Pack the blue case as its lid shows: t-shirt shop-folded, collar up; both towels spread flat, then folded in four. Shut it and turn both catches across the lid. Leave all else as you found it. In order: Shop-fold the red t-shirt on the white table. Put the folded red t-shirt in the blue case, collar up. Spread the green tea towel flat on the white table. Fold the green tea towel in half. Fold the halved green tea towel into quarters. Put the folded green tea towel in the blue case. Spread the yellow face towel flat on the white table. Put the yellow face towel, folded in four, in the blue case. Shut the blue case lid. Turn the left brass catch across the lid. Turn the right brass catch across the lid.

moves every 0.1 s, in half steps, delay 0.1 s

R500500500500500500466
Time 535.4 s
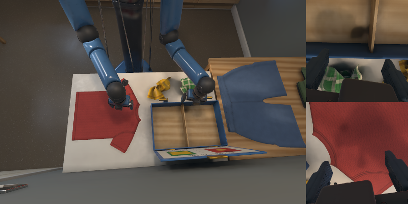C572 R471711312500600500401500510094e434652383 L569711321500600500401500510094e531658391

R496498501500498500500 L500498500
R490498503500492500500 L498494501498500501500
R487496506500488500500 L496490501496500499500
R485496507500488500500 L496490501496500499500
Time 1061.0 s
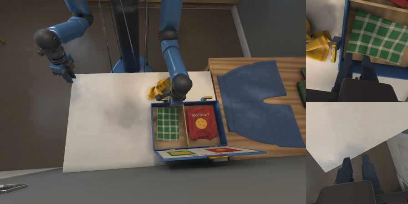C572 R411680337501598479480480404020e420662418 L538695312500600497506497400018e530657391

R500462500e501460502 L500462500e500460500
R501468502e502460506 L500468500e499460503
R501478502e500466508 L500478500e499468504
hold
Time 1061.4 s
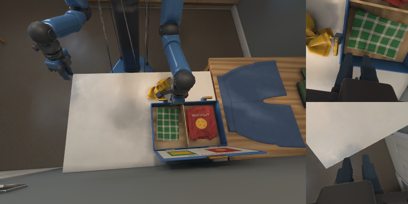C572 R411672337501598479480480404020e420653419 L538687312501600497506497400018e530648391

hold
hold
R499498498
hold
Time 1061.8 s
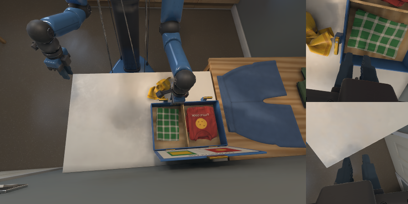C572 R411671337501598479480480404020e420651420 L538686312500600497506497400018e530646391

L499500503
L493502511
L488504521
L483506526497502499500
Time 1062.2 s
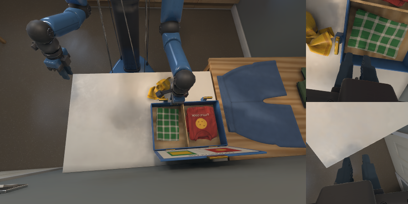C572 R411671337501598479480480404020e420651420 L537686313500600497506497400018e530647392

L479508532
L474510537500502500500
L471512542500504500500
L470512545498504501500
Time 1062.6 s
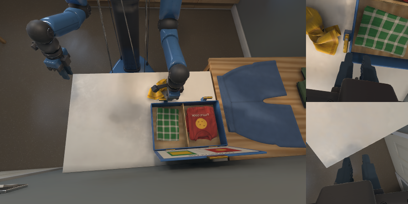C572 R411671337501598479480480404020e420651420 L533688320501600496504496400018e528649400

L470512545498504501500
L469514547498504501500
L469514547498504501500
L470512545500504500500
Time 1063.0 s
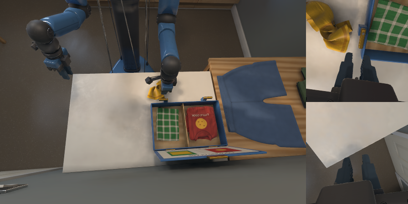C572 R411671337501598479480480404020e420651420 L526691330501600494501494400018e527651411

L471512541500504500500
L476510537
L479508532498502501500
L482508524
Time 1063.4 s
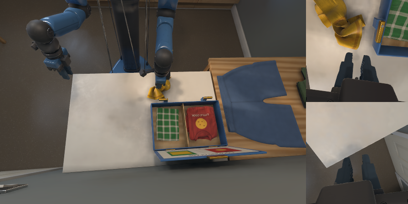C572 R411671337501598479480480404020e420651420 L520694339501600494499494400018e527651421

L489506518
L495502510
hold
hold
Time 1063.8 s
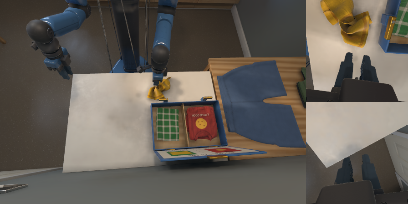C572 R411671337501598479480480404020e420651420 L517695343501600493498493400018e528651425

hold
hold
L501502502500506500527
L501504504500510500500
L501506504500512500500
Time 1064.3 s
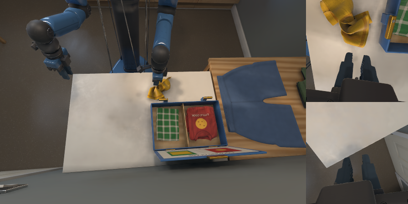C572 R411671337501598479480480404020e420651420 L517695343500600493495493400018e528651425

L501506504501514497500
L504508505501514497500
L504508505500516500500
L502508506500518500500
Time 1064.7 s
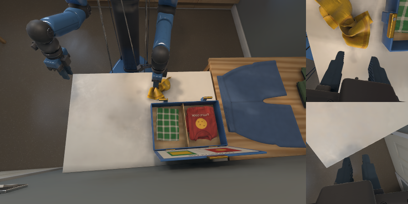C572 R411671337501598479480480404020e420651420 L518697344501600493485494401045e528651426

L502510508499520498500
L504512507499522498500
L504512507502524499500
L504510507502524499500
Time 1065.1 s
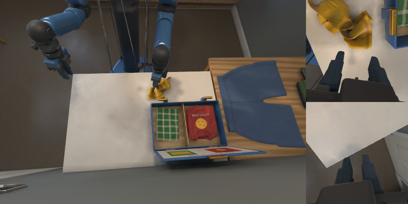C572 R411671337501598479480480404020e420651420 L518699346500600493469494405045e528651428

L505512509499526498500
L505514509499526498500
L503514510501528497500
L503514510501530497500
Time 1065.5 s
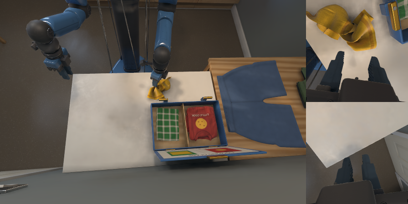C572 R411671337501598479480480404020e420651420 L519702348500600494451495413045e528650430

L505514509499530498500
L505514509499530498500
L505514509501530497500
L505514509501530497500
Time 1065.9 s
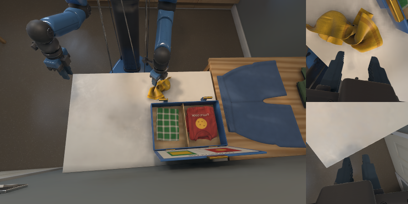C572 R411671337501598479480480404020e420651420 L520705350500600494432496427045e529650432

L505514509502532499500
L503516510502532499500
L503516510499532498500
L503514510499532498500
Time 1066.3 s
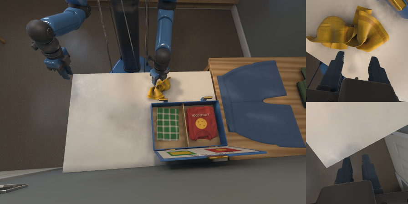C572 R411671337501598479480480404020e420651420 L521709352500600495416497446045e528650434

L505512509502532499500
L505514509502532499500
L503514510502532499500
L503512510502530499500
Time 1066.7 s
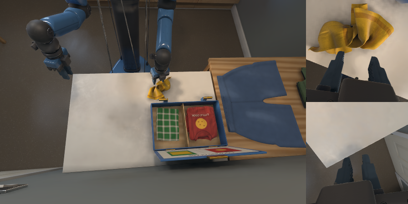C572 R411671337501598479480480404020e420651420 L522712354500600496405498468045e528650435

L502512508502530499500
L502514508502530499500
L502512508502528499500
L502510508502526499500
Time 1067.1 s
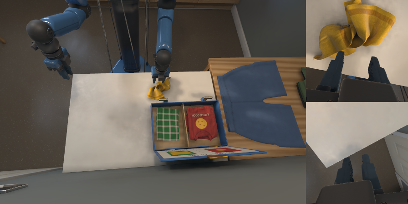C572 R411671337501598479480480404020e420651420 L523715355499600497400499491045e528649436

L502510508501526497500
L502510508499524498500
L502510506500524500500
L502508506502522499500
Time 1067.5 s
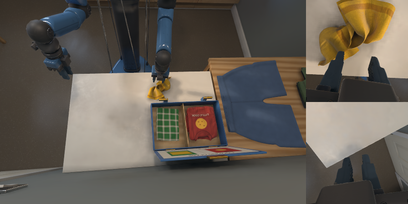C572 R411671337501598479480480404020e420651420 L523717357500600498401500510045e528649437

L501508504502520499500
L501508504502518499500
L501506504502518499500
L501504504500516500500
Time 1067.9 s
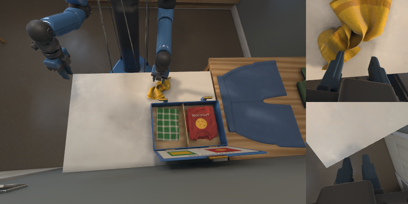C572 R411671337501598479480480404020e420651420 L523719358500600500403500525045e528649437

L501504504500514500500
L501504504500512500500
L501504504500510500500
hold
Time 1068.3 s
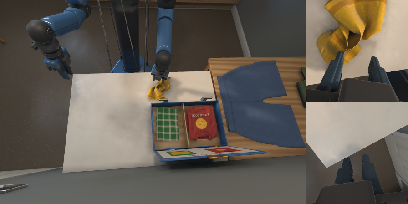C572 R411671337501598479480480404020e420651420 L524720359500600499406500535045e528649438

hold
hold
L500504500500496500496
L500508500500490500500
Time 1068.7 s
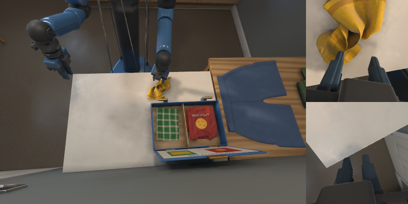C572 R411671337501598479480480404020e420651420 L524721359500600500407500536045e528649438

L499512503499484498500
L499516503499480498500
L499522503499476498500
L500524500499476498500
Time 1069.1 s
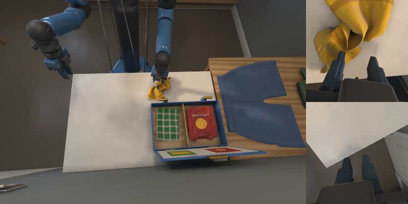C572 R411671337501598479480480404020e420651420 L524724359501600499403501524041e528649438

L500526500500480500500
L500526500500484500500
L500528500
L500526500
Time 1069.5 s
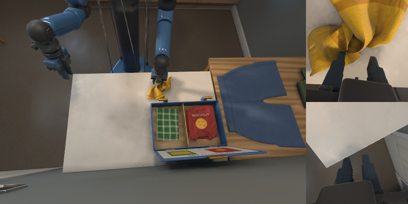C572 R411671337501598479480480404020e420651420 L523730359502600500400502510041e528649436

L500522500500500500500
L500518500
hold
hold
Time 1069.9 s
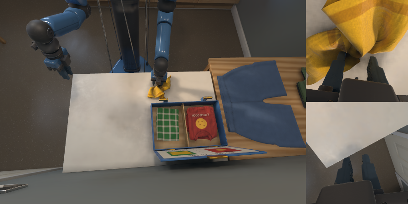C572 R411671337501598479480480404020e420651420 L523734359502600500400502510041e528650435

hold
hold
hold
L500502500
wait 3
L500502500
L500504500
L500504500
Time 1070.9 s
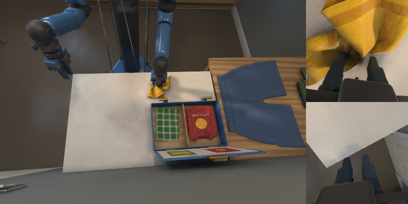C572 R411671337501598479480480404020e420651420 L523735359502600500400502510041e528650435

L500504500
hold
hold
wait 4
L500494500501498502500
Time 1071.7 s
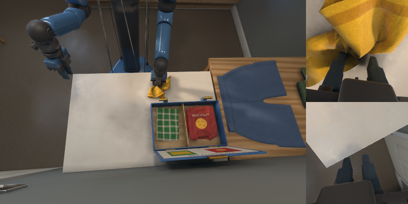C572 R411671337501598479480480404020e420651420 L523735359502600499400502510041e528650435

L500486500501496502500
L500480500501494502500
L501476502501494502500
L501476502501492502500
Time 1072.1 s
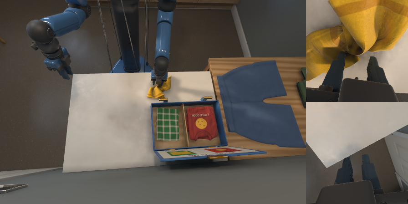C572 R411671337501598479480480404020e420651420 L523732359501600500400501506041e528650435

L500478500501488502500
L500480500501482502500
L501482502500476500500
L503484503500472500500
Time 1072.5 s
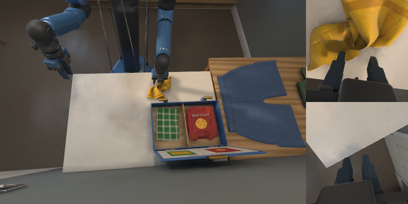C572 R411671337501598479480480404020e420651420 L524727360500600500400500495041e528649437

L503484503500470500500
L504486505500468500500
L506486506500466500500
L508488506500464500500
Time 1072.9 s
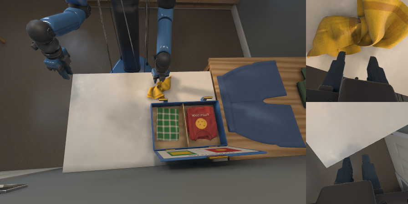C572 R411671337501598479480480404020e420651420 L524724360500600500404500472041e528649438

L506492506500464500500
L506496506502464499500
L506496505500464500500
L506498505500466500500
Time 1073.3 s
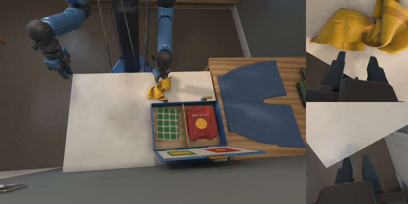C572 R411671337501598479480480404020e420651420 L526722362500600501416500446041e528649440

L506500506500466500500
L506500506500466500500
L506500505500466500500
L506500505500466500500
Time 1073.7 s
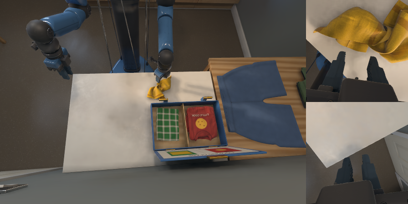C572 R411671337501598479480480404020e420651420 L527722363500600500433500426041e527648441

L506500506500468500500
L506500506500472500500
L506500505500474500500
L505500503500474500500
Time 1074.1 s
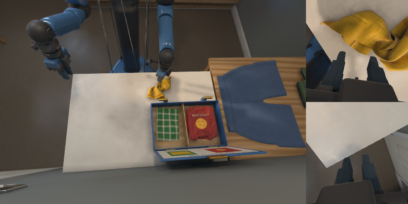C572 R411671337501598479480480404020e420651420 L529722364500600500452500412041e526648442

L505500503500476500500
L504500505500480500500
L503502503500482500500
L503502503500486500500
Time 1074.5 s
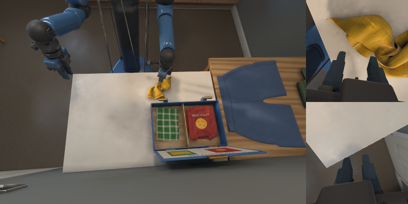C572 R411671337501598479480480404020e420651420 L529722365499600500468500405041e526648443

L503500501500488500500
hold
hold
hold
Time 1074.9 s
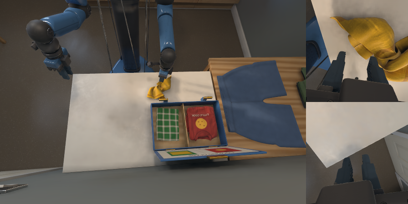C572 R411671337501598479480480404020e420651420 L530722365499600500475500403041e526648443

L503500501500504500494
L503500503500510500500
L503500503500514500500
L504498501500516500500
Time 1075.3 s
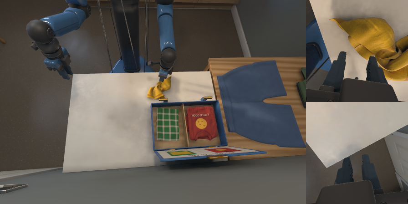C572 R411671337501598479480480404020e420651420 L530723365499600500470500405034e526648443

L505498503500518500500
L505500503500518500500
L505500503500520500500
L507500502500524500500
